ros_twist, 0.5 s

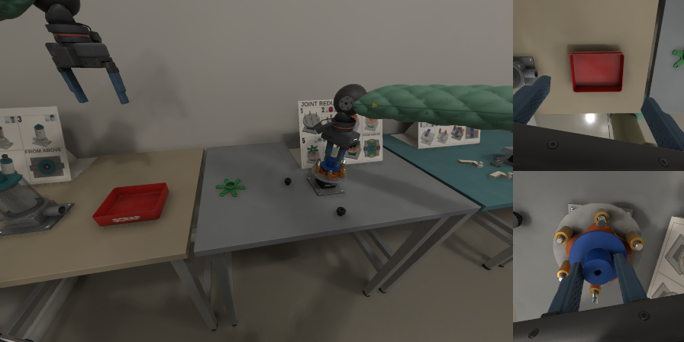R 720 -156 120, 0 -1 -100, 79 62 -1, 37. L 554 523 342, 0 1 -100, 11 -99 -1, 110. Base. Camera 146 19 452, 80 15 -58, 19 -98 0

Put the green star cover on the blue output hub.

right_twist: {linear: {x: -0.001, y: 0.003, z: 0.024}, angular: {x: 0.00, y: 0.00, z: 0.00}}
right_gripper: {position: 0.040}
left_twist: {linear: {x: 0.000, y: 0.000, z: 0.000}, angular: {x: 0.00, y: 0.00, z: 0.00}}
left_gripper: {position: 0.110}
cmd_vel: {linear: {x: 0.000, y: 0.000}, angular: {z: 0.000}}
